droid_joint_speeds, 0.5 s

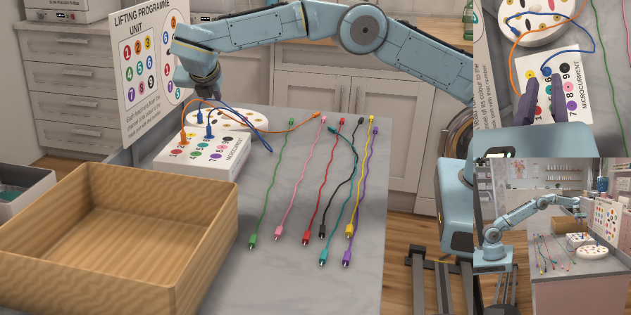R joints -18 58 6 44 -81 116 -105, 709 112 180, 1 -65 -76, -100 -2 0, 20. Torso joints 506. Base. Camera 341 1142 554, 26 -86 -44, -96 -29 0

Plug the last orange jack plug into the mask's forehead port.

[0.43, -0.24, 0.09, 0.09, 0.31, 0.41, 0.47, 0.72, 0.001, 0.000, 0.000, 0.000]
